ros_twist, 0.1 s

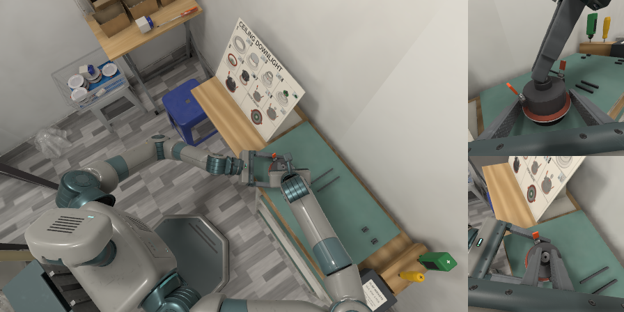R 627 -149 121, 38 39 -84, 72 -70 0, 20. L 621 -147 54, 64 -70 -33, -74 -67 0, 104. Base. Camera 312 -281 1141, 20 27 -94, 69 -72 -6

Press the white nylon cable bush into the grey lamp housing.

right_twist: {linear: {x: 0.004, y: 0.005, z: -0.025}, angular: {x: 0.00, y: 0.00, z: 0.00}}
right_gripper: {position: 0.000}
left_twist: {linear: {x: 0.000, y: 0.000, z: 0.000}, angular: {x: 0.00, y: 0.00, z: 0.00}}
left_gripper: {position: 0.101}
cmd_vel: {linear: {x: 0.000, y: 0.000}, angular: {z: 0.00}}
